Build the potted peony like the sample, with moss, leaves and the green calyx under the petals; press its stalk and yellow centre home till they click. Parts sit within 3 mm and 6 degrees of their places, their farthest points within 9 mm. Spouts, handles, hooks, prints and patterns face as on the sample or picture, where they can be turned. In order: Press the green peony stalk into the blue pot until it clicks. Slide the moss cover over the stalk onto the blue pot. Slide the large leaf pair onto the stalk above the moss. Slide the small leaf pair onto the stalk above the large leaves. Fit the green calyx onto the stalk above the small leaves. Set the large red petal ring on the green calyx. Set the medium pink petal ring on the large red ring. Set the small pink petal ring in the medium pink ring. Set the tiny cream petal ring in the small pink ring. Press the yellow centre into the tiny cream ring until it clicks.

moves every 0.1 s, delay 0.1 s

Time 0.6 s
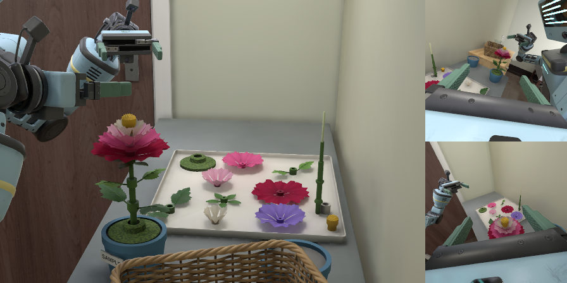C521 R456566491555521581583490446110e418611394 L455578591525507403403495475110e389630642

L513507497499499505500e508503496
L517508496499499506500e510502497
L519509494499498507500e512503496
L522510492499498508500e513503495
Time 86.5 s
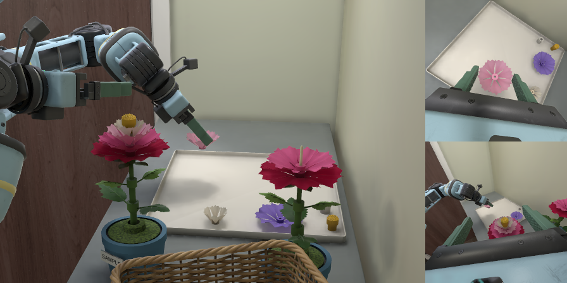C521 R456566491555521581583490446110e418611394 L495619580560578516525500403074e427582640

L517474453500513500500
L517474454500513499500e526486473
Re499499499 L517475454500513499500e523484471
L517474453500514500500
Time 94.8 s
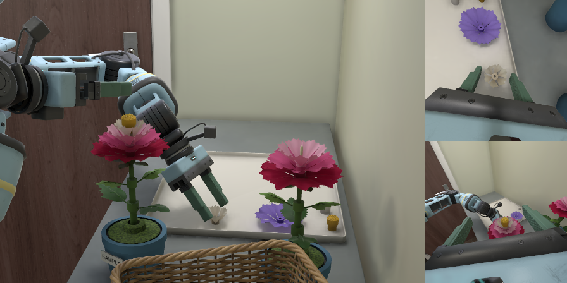C521 R456566491555521581583490446110e418611394 L501646539555579472455501411062e442596626

L500500500500500500497
hold
L500500500500500500497
hold
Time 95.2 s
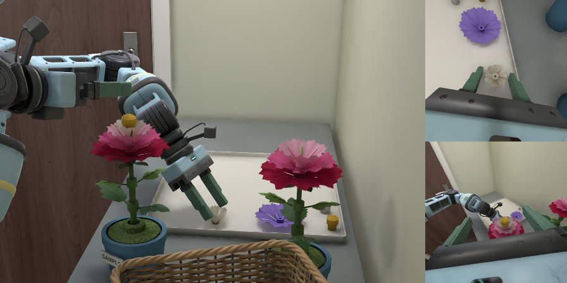C521 R456566491555521581583490446110e418611394 L501646539555579472455501411056e442596626

L500500500500500500497
hold
L500500500500500500497
hold
hold
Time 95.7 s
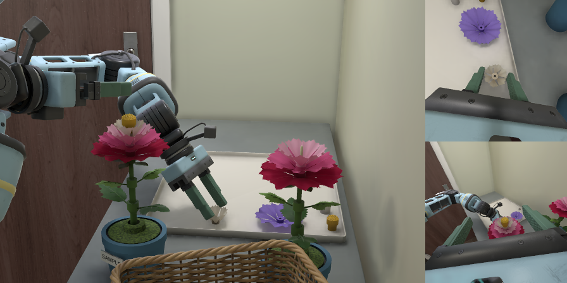C521 R456566491555521581583490446110e418611394 L501646539555579472455501411049e442596626

hold
L500491500
L501480499
L503468494
L505460489500502500500e508481492
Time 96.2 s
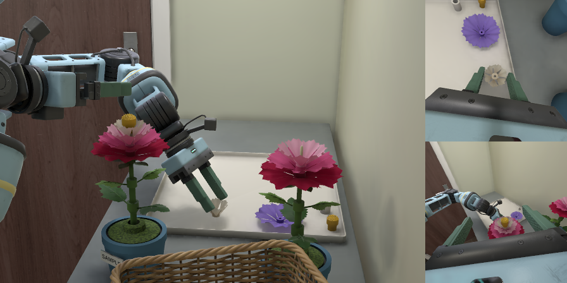C521 R456566491555521581583490446110e418611394 L501640539555579472455501411049e442594626

L508455482500504500500e512477486
L511453477500505500500e515479481
L513455473500505501500e516481478
L514455470500506500500e517479472
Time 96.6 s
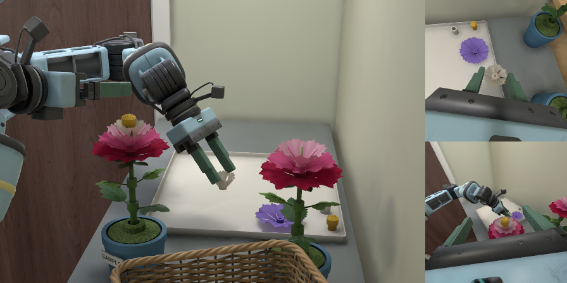C521 R456566491555521581583490446110e418611394 L505621531554579469450501414049e446586621

L515456468500506500500e516478470
L515458468500505500500
L516459468500504500500
L516458467499504499500
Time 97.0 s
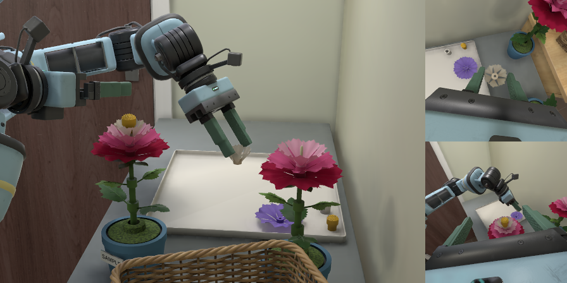C521 R456566491555521581583490446110e418611394 L511602517550579465443501418049e454577608

L516460467
L517462466
L518464463500500500500
L519467461
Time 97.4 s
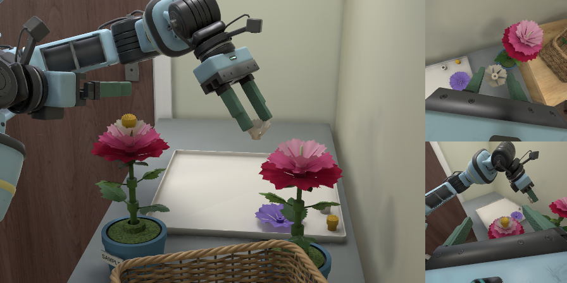C521 R456566491555521581583490446110e418611394 L519585502550579464440500420049e458568591

L519474460
L520480460
L519488464
L517496468
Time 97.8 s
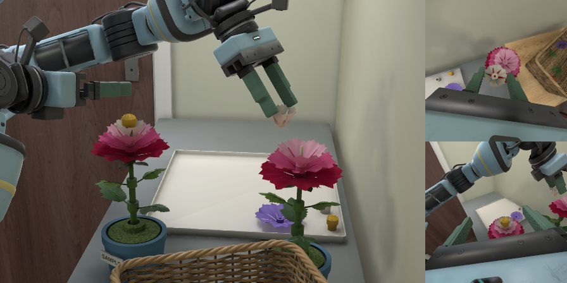C521 R456566491555521581583490446110e418611394 L527574485549579464440500420049e458561566

L515501472
L512506479
L508509486
L505507494
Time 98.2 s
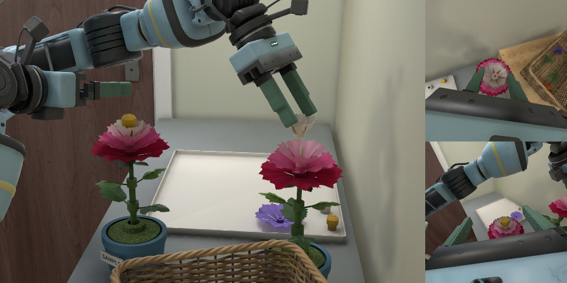C521 R455566491555521581583490446110e418611394 L532575474549579463440500420049e452559545

hold
L501500500
hold
hold
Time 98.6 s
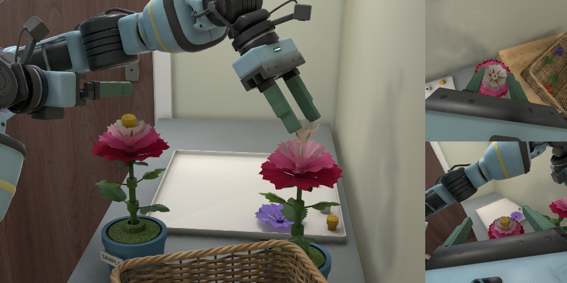C521 R456566491555521581583490446110e418611394 L533576473550579463440501420049e451560541

hold
L500502500
L500505500
L500506500
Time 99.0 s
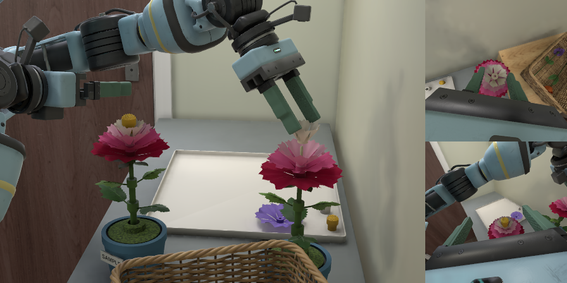C521 R455566491555521581583490446110e418611394 L533577473550579463440501420049e451560541

L500506500
L500505500
L500505501
L500505500
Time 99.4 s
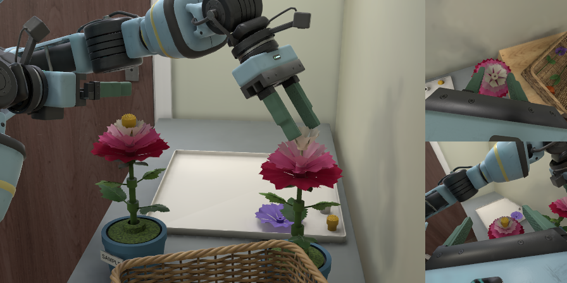C521 R456566491555521581583490446110e418611394 L533579473550579464440501420049e453561543

L500505500
L500505500
L500505500
L500505500
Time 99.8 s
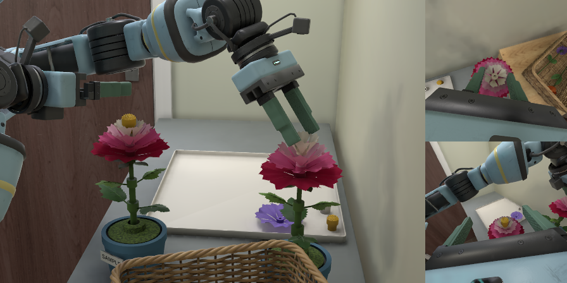C521 R456566491555521581583490446110e418611394 L533581473550579464440501420049e454563545

L500505500500500500507
hold
L500501500
hold
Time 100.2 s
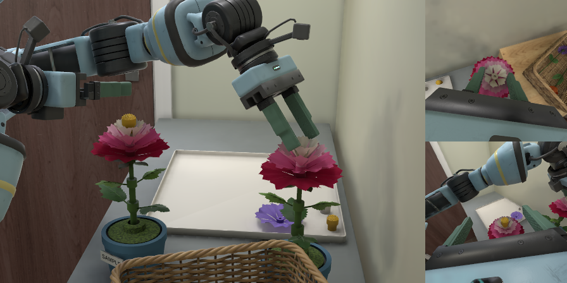C521 R456566491555521581583490446110e418611394 L533583473550579464440501420049e454564546

hold
hold
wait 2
L499492501
L499484503
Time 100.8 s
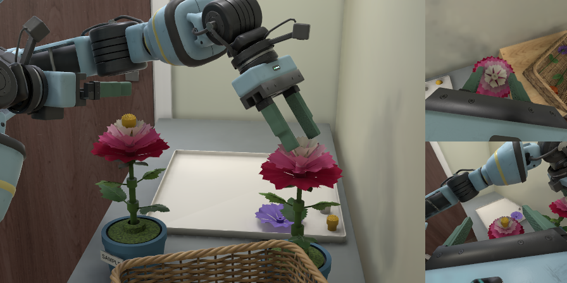C521 R456566491555521581583490446110e418611394 L533583473550579464440501420056e454564546

L503479513
L507482525500499500497
L512491539500497500500
L514503547500496500500
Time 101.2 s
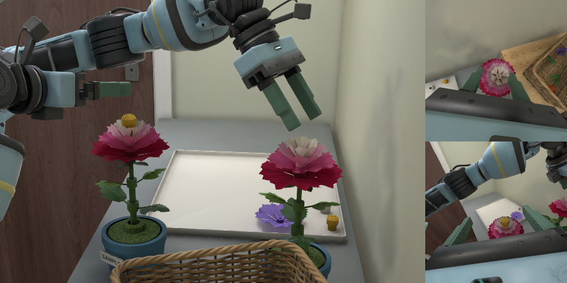C521 R455566491555521581583490446110e418611394 L534575478550579464441501419055e454560548

L514512551500494500497
L512516550500493500500
L512523545500493500497
L513531540500492500500
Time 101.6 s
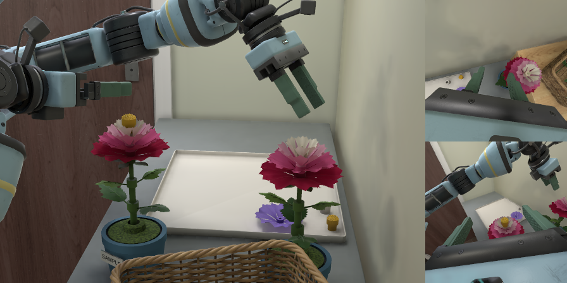C521 R456566491555521581583490446110e418611394 L540579499553578468448501415050e459563568

L514538533500492500497
L514542529500492500500
L514544525500491500497
L514545523500491499500
